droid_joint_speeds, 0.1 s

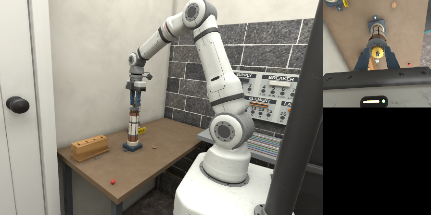R joints 17 21 101 0 59 -91, 551 -151 255, 0 0 -100, -96 27 0, 34. Torso joints 449. Base. Camera 42 585 450, 42 -88 -23, -89 -45 9

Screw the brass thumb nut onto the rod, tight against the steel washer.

[0.00, 0.02, -0.02, 0.00, 0.01, -2.14, 0.69, 0.000, 0.000, 0.000, 0.00]
